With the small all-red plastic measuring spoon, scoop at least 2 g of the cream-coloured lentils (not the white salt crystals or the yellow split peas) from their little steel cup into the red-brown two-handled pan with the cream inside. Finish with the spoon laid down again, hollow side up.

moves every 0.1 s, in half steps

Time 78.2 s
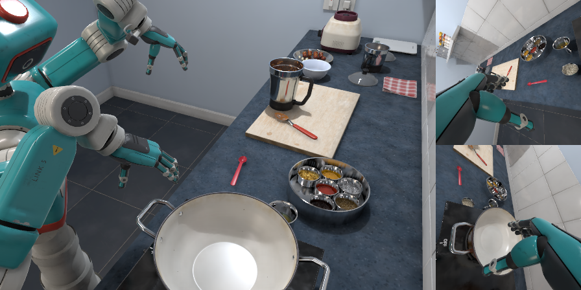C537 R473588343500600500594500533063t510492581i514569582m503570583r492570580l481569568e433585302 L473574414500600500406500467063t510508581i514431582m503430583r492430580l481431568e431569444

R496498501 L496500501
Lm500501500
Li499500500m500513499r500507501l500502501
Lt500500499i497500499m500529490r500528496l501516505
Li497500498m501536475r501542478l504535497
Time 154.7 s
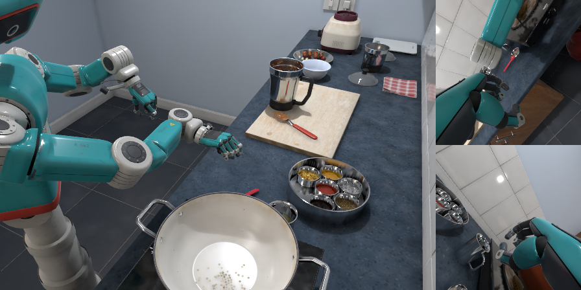C537 R510626402557574463566433468001t511523572i512539573m504529549r493527543l486526539e453606374 L451620437500600499414500552016t510487572i511452573m504471549r494473543l486474539e394608469

R497530497e489548507 L500530498e502522508
R497544497e487560507 L500544498e502534508
R497554497e486560510 L500554498e497538505
R497548497500500500500e490556509 L497550497e499538504
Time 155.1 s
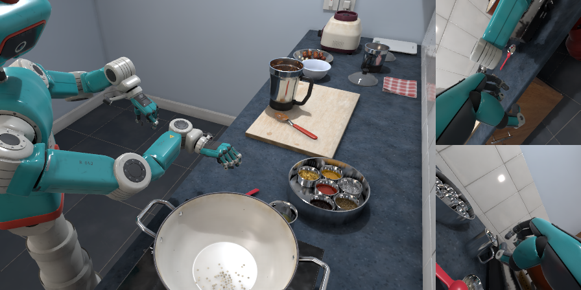C537 R510635403557574463566433468001t511523572i512539573m504529549r493527543l486526539e451618375 L451629438500600499414500552016t510487572i511452573m504471549r494473543l486474539e394614470

R497542495e493552506 L497544497e503540503
R497542495e493550506 L497542497e503540503
R499540496e494548508 L498540499e503538503
R497538497e494548508 L498538499e503536505
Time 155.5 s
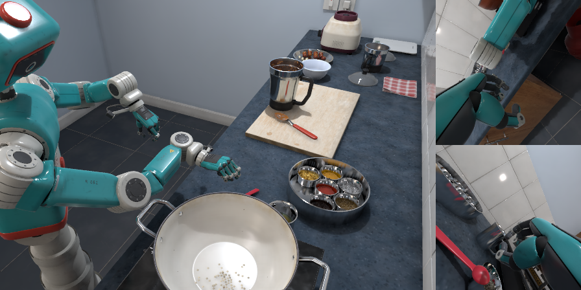C537 R510645402557574463567433468001t511523572i512539573m504529549r493527543l486526539e449629375 L451638438500600499414500552016t510487572i511452573m504471549r494473543l486474539e393622471

R497536497e494550508 L498538499e505536505
R497528497e496550507 L499530496e508534506
R497514497e494536508 L499514496e509522504
hold
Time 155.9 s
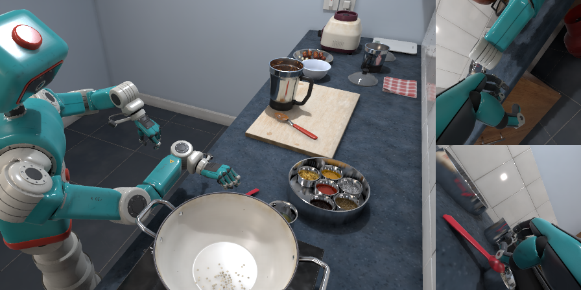C537 R510651402557574463567433468001t511523572i512539573m504529549r493527543l486526539e448639376 L451645438500600499414500552016t510487572i511452573m504471549r494473543l486474539e394629473

hold
hold
hold
hold
Rt500499501i500502502
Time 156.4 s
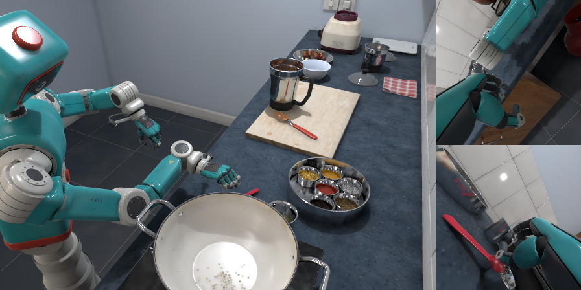C537 R510651402557574463566433468002t511523572i512540573m504529549r493527543l486526539e448640376 L451644438500600499414500552016t510487572i511452573m504471549r494473543l486474539e394629473

Rt500493506i499509507
Rt500484510i498520510 L497500497
Rt499475508i499523507
Rt500478503i500519501
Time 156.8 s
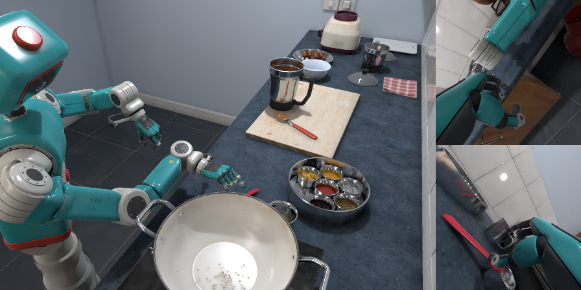C537 R510651402557574463566433468033t511503583i510563583m504529549r493527543l486526539e448640376 L451645437500600499414500552016t510487572i511452573m504471549r494473543l486474539e394629473

Rt499485499
Ri500504499
hold
Rt500501500i500499500
